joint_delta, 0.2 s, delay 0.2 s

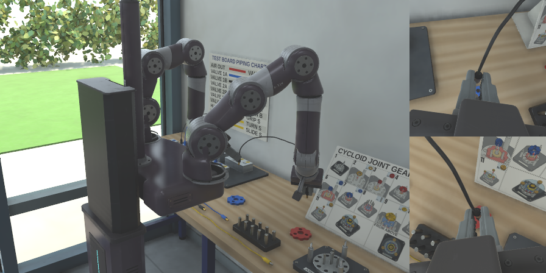R joints 29 43 2 132 -65 -38 3, 437 -255 926, 53 35 -77, 56 -83 1, 11. L joints -3 12 55 115 -19 -50 -1, 435 107 932, 69 -29 -66, -40 -92 -1, 11. Torso joints 741. Base. Camera -564 -1036 1517, 56 76 -31, 81 -59 1

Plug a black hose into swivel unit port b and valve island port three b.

R501501500499500500500489 L499500500500501500500489 B496590500
